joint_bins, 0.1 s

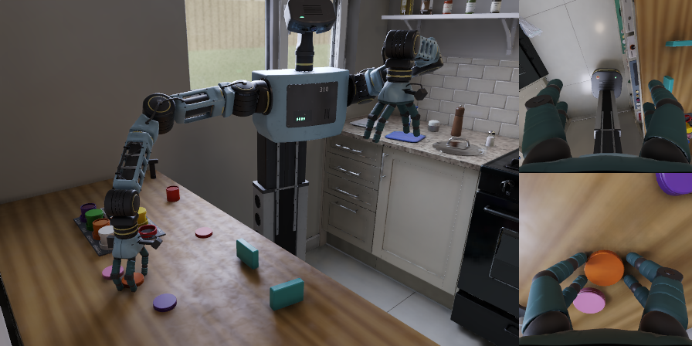R joints 67 89 -106 66 107 -55 3, 311 -654 14, 0 0 -100, 86 -52 0, 52, tips 19 -33 131, 19 36 131, -19 36 131, -19 -36 131. L joints 118 13 -96 73 -64 98 -29, 484 19 379, 0 0 -100, 0 -100 0, 112, tips 19 66 131, 19 -66 131, -19 -66 131, -19 66 131. Torso joints 814. Base. Camera 1267 -704 648, -86 38 -35, 40 91 0

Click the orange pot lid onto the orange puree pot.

128 128 128 128 128 128 128 75 128 129 128 128 127 128 128 127 128 128 128 128 128 128 128 128 128 128 128 255 128 128 128 128 128 128 128 128 128 128 128 128 128 128 128 128
